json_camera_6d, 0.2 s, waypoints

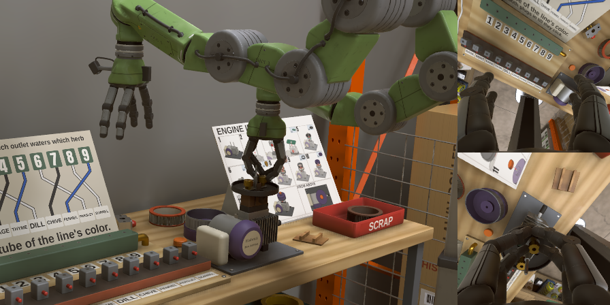R 87 53 1876, -4 98 21, 97 10 -24, 0, tips 18 -9 143, 18 4 142, -18 15 146, -18 -15 146. L -218 -54 1638, -5 98 21, 31 -18 93, 126, tips 18 74 147, 18 -74 147, -18 -74 147, -18 74 147. Base. Camera 635, 5 -98 -21
{"right": {"position": [0.087, 0.053, 1.876], "rotation": [0.252, -0.193, 0.948, 0.967, 0.095, -0.237], "gripper": 0.000, "thumb": [0.018, -0.009, 0.143], "index": [0.018, 0.004, 0.142], "middle": [-0.018, 0.015, 0.146], "ring": [-0.018, -0.015, 0.146]}, "left": {"position": [-0.218, -0.054, 1.638], "rotation": [-0.950, -0.115, 0.291, 0.309, -0.182, 0.934], "gripper": 0.126, "thumb": [0.018, 0.074, 0.147], "index": [0.018, -0.074, 0.147], "middle": [-0.018, -0.074, 0.147], "ring": [-0.018, 0.074, 0.147]}, "base": [0.000, 0.000, 0.000]}

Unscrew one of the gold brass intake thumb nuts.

{"right": {"position": [0.082, 0.052, 1.876], "rotation": [-0.077, -0.210, 0.975, 0.996, 0.035, 0.086], "gripper": 0.018, "thumb": [0.018, -0.019, 0.146], "index": [0.018, 0.019, 0.146], "middle": [-0.018, 0.018, 0.146], "ring": [-0.018, -0.019, 0.146]}, "left": {"position": [-0.218, -0.054, 1.638], "rotation": [-0.950, -0.115, 0.291, 0.309, -0.182, 0.934], "gripper": 0.126, "thumb": [0.018, 0.074, 0.147], "index": [0.018, -0.074, 0.147], "middle": [-0.018, -0.074, 0.147], "ring": [-0.018, 0.074, 0.147]}, "base": [0.000, 0.000, 0.000]}
